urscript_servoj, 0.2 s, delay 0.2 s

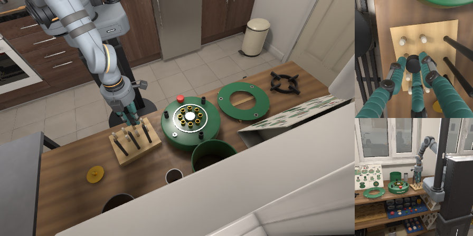R joints 28 -49 49 105 -9 29 60, 549 58 114, 1 0 -100, 72 70 0, 28. Torso joints 823. Base. Camera 1011 122 687, -56 15 -82, 38 92 -9
servoj([0.4894, -0.8553, 0.8505, 1.8403, -0.1486, 0.5137, 1.0502])
rq_move(199)
set_torso([0.823])
set_base([0.000, 0.000, 0.0000])

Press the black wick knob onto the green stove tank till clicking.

servoj([0.2633, -0.7207, 0.9591, 1.5125, -0.2019, 0.7753, 0.9167])
rq_move(210)
